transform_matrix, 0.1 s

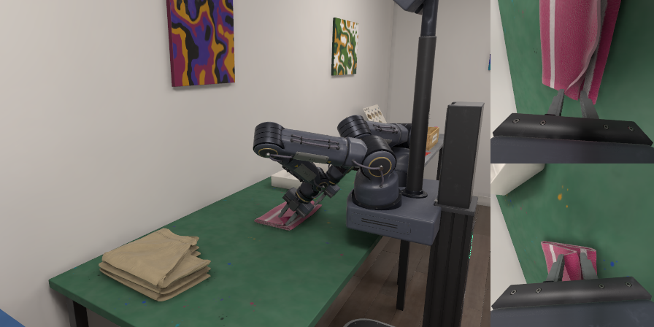R 402 -113 839, 59 0 -81, -81 0 -59, 30. L 403 155 841, 59 0 -81, -81 0 -59, 30. Base. Camera -261 1393 1416, 55 -80 -24, -83 -56 -2
right matrix: -0.005 -0.809 0.588 0.402 -1.000 0.005 -0.003 -0.113 -0.001 -0.588 -0.809 0.839; gripper: 0.030
left matrix: 0.001 -0.808 0.590 0.403 -1.000 0.002 0.004 0.155 -0.004 -0.590 -0.808 0.841; gripper: 0.030
base: 0.000 0.000 0.000

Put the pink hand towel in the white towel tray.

right matrix: -0.006 -0.828 0.561 0.395 -1.000 0.006 -0.002 -0.112 -0.001 -0.561 -0.828 0.842
left matrix: 0.000 -0.827 0.562 0.396 -1.000 0.003 0.005 0.154 -0.006 -0.562 -0.827 0.843
